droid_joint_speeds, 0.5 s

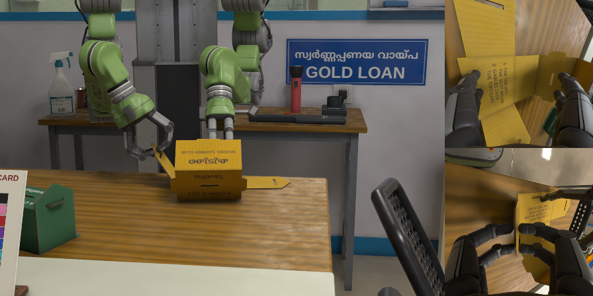R joints -9 1 32 93 150 151 54, 480 -10 74, 4 51 -86, 0 86 51, 6, tips 18 -16 129, 18 7 128, -18 7 127, -18 -13 128. L joints -15 -39 61 94 22 -100 -136, 497 127 59, 58 1 -82, 82 1 58, 126, tips 18 74 147, 18 -74 147, -18 -74 147, -18 74 147. Torso joints 625. Base. Camera 1882 120 442, -97 1 -25, 1 100 -1

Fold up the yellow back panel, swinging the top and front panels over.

[0.01, 0.03, 0.03, -0.08, -0.03, 0.09, -0.09, 0.95, 0.000, 0.003, 0.002, 0.000, 0.001, 0.003, 0.000, 0.002, 0.004, 0.000, -0.002, 0.003, 0.00, 0.00, 0.00, 0.00, 0.00, 0.00, 0.00, 0.00, 0.000, 0.000, 0.000, 0.000, -0.001, -0.002, 0.000, -0.002, -0.001, 0.000, 0.000, 0.000, 0.000, 0.000, 0.000, 0.000]
